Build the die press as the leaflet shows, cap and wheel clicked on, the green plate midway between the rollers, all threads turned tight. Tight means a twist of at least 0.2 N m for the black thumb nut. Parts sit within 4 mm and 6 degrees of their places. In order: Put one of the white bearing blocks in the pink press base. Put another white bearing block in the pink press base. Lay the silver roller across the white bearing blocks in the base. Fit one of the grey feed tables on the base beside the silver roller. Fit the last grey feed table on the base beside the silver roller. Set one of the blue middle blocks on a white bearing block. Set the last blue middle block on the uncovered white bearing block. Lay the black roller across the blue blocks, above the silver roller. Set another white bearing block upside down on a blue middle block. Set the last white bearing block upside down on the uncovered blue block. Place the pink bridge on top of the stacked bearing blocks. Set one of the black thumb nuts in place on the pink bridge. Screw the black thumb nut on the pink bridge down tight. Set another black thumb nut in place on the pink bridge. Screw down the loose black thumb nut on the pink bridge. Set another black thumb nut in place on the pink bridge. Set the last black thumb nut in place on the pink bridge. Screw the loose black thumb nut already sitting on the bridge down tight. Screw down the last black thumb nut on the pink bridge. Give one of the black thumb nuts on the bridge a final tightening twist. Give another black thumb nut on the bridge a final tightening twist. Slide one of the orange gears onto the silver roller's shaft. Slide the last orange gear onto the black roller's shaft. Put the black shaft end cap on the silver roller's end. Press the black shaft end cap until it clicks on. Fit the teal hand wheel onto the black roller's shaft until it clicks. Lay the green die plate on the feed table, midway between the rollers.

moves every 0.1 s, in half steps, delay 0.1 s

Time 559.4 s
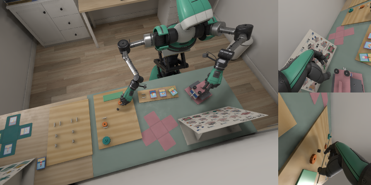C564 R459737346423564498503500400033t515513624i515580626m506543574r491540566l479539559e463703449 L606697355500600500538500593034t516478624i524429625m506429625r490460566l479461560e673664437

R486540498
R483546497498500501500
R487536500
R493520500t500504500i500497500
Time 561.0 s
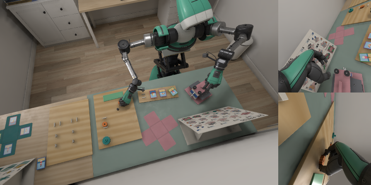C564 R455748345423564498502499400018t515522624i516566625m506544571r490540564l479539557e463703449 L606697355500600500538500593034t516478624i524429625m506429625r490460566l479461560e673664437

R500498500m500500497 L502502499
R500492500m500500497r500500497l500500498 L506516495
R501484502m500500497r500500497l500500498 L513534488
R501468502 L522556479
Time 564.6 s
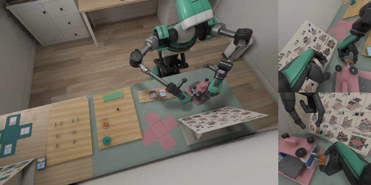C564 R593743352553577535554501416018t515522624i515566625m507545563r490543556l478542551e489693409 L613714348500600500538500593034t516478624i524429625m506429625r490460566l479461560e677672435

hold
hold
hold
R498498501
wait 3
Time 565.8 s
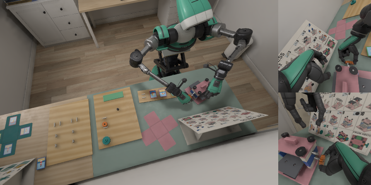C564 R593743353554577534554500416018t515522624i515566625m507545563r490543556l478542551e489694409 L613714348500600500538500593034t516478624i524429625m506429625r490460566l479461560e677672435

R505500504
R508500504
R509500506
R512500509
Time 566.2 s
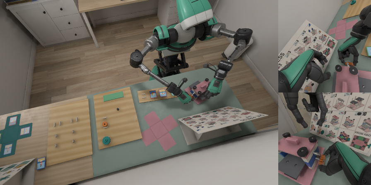C564 R594743353554577535554500416018t515522624i515566625m507545563r490543556l478542551e489694408 L613714348500600500538500593034t516478624i524429625m506429625r490460566l479461560e677672435

R513498510
R514498509
R516498511
R514498509
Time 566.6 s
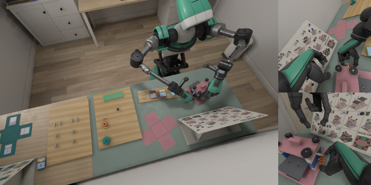C564 R597743355554577535554500416018t514523624i515566625m507545563r490543556l478542551e490693408 L613714348500600500538500593034t516478624i524429625m506429625r490460566l479461560e676672435

R506498505
R502498503
hold
hold
hold
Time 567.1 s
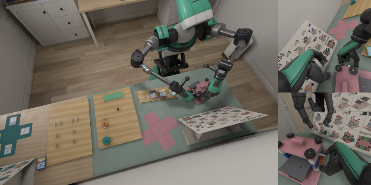C564 R599743356554577535554500416018t514523624i515567625m507545563r490543556l478542551e491693407 L613714348500600500538500593034t516478624i524429625m506429625r490460566l479461560e677672435

hold
Rt502512497i502488497
Rt501500500i500499500
Rt500499500i500501500
Rt500499500i500501500
Rt500498500i500502500
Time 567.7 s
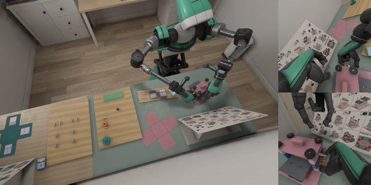C564 R599743356554577535554500416021t514521624i514569626m507545563r490543556l478542551e491693407 L613714348500600500538500593034t516478624i524429625m506429625r490460566l479461560e677672435

Rt500498500i500502500
Rt500492500i500510500m500499504r500498504l500499501
Rt501494500m500498507l501497503
Rt501496500i501507500m500499509r500498507l501498505
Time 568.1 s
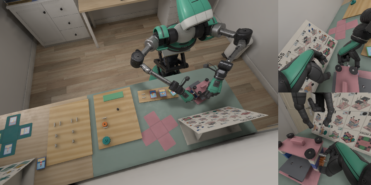C564 R599743356554577535554500416028t514516624i514575626m507544565r490542557l478541552e491693407 L613714348500600500538500593034t516478624i524429625m506429625r490460566l479461560e677672435

Rt501500500r500500504l501499503
Rm500501504r500500504l500500502
Rm500500502l500500502
Rm500500502r500500502
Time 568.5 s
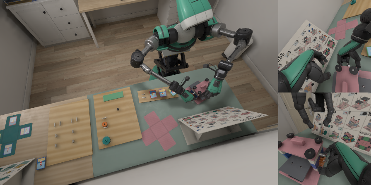C564 R599743356554577535554500416032t515515624i515579626m507544573r490541563l478539556e491693407 L613714348500600500538500593034t516478624i524429625m506429625r490460566l479461560e677672435

Rr500500502
Rl500500502
Rr500499501
Rr500499501
R497496500 L508498507500498503500t500498500i500501500m500501500
R495492496 L520494517500494503500t500494499i499503499m500503499r500500498l500500499
R486482491498500501500t500499500i500501500 L541490532499488506500t499499500i500501500m500501500r499500500l501500500
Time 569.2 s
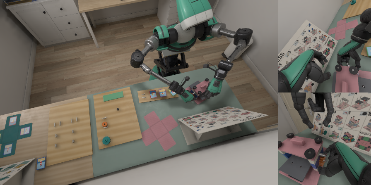C564 R599743356554577535554500416031t515515624i515579626m507543574r490540566l478539559e491693407 L614714349500600500537500593034t516478624i524429625m506429625r490460566l479461560e677672436

R471470484494498502500e487490512 L562486551502482509500i500499500m501499500
R453466477488494507500 L578482564501478512500r500500501
R437466472481490511500t500499500 L585478571501476512500
R426472470476488515500 L589482573502474513500
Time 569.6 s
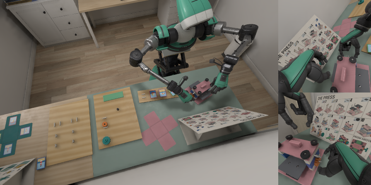C564 R592738352552580532556497417032t515514624i515580626m506543574r490540566l478539559e488691410 L625711359494600499525502597032t515476624i524429625m506429625r490460566l479461560e690671446

R421474467473486517500 L589480573502474513500e565512591
R421476467470484517500 L589480573502474513500e555512594
R419476468470484517500 L588478575502474513500
R419478468471484519500 L588480575504474512500
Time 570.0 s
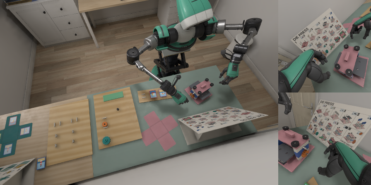C564 R575733345539590520565488425033t515514624i515580626m507543574r490540566l478539559e483691415 L644707374484599498506503600033t515477624i524429625m507429625r490460566l479461560e705674466

R419478468471484519500e483492520 L589480573504474512500
R419480468469484518500 L588480572502476513500
R419478468469484518500 L585480571502476513500
R419480468471484519500 L571486562503480510500
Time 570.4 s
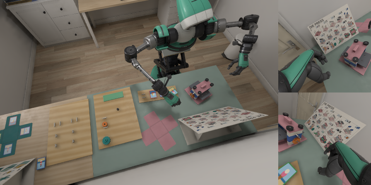C564 R557728337525597502575482436033t515514624i515580626m507543574r490540566l478539559e478691419 L662703390475597494487502599033t515477624i524429625m507429625r490460566l479461560e713682487

R419480468471484519500 L549488543502486506500
R418480466470486517500 L529492523502492503500
R418480466470486517500
R419482468470484520500
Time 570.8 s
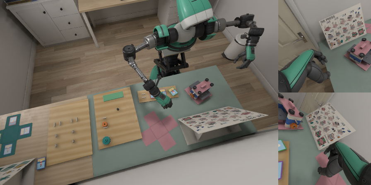C564 R539724330513598483584480450033t515514624i515580626m507543574r490540566l478539559e476692423 L673701400470595492475500597033t515477624i524429625m507429625r490460566l479461560e714688498

R420480469470484520500
R419480468470484517500
R417482469470484517500e493496508
R416482467469486518500
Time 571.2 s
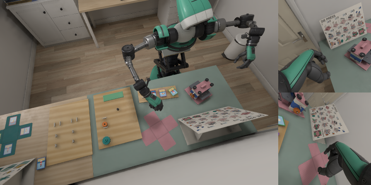C564 R521720322503593462592482464033t515514624i515580626m507543574r490540566l478539559e474693425 L673700400470595492475500597033t515477624i524429625m507429625r490460566l479461560e714688498

R418480466469486518500
R419482468470484520500
R417482469470484520500
R419482468470486517500
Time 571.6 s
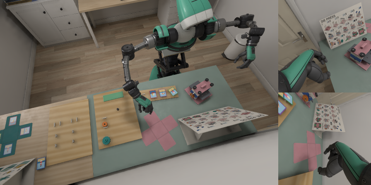C564 R503715314497582442597489479033t515514624i515580626m507543574r490540566l478539559e474692425 L673700400470595492475500597033t515477624i524429625m507429625r490460566l479461560e714689498

R422484468472486516500
R434486474476488515500
R454490482484492512500
R474494489490496507500
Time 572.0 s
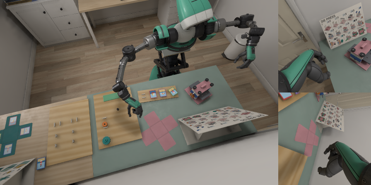C564 R486712307495568427599497490033t515514624i515580626m507543574r490540566l478539559e476693422 L673700400470595492475500597033t515477624i524429625m507429625r490460566l479461560e714689498

R489498496495498504500
hold
R501498502
hold
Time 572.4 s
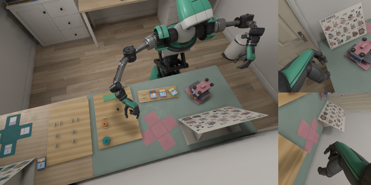C564 R483711305495564424600500493033t515514624i515580626m507543574r490540566l478539559e477693421 L673700400470595492475500597033t515477624i524429625m507429625r490460566l479461560e714689498

hold
hold
B499498500
B498491500
B495482500
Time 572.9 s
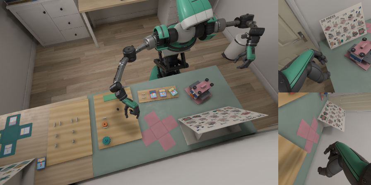C564 R483711306495564424600500493033t515514624i515580626m507543574r490540566l478539559e476693421 L673701400470595492475500597033t515477624i524429625m507429625r490460566l479461560e714689498

B493472500
L491496502 B491464499
B489458499
B488454499
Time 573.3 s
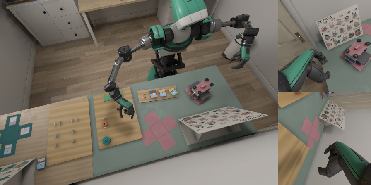C564 R471710306494564424600500493033t515514624i515580626m507543574r490540566l478539559e465693421 L662701400470595492475500597033t515477624i524429625m507429625r490460566l479461560e702689498

B487452499
B487452499
B487453499
B489456499
